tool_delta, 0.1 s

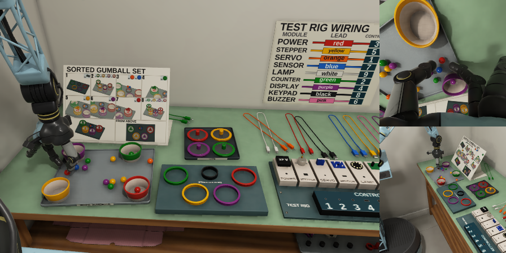R -412 624 731, 0 100 1, -89 0 46, 29, tips 0 -27 176, 30 125 157, 0 25 178, -30 125 157. Camera 679, 1 54 84, 100 -1 0

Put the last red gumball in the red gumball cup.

R500499516500501500499t500500500i500499500m500500500r500500500
